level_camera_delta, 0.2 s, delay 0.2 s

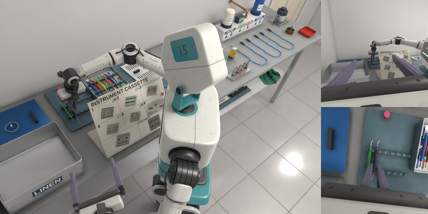R -336 1172 1032, -11 99 13, 78 0 62, 14. L -134 896 516, -34 7 94, 91 -22 35, 128. Base. Camera 2093, 8 73 68, 99 -11 0

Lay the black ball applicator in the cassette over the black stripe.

R500503501500500500500 L500500500
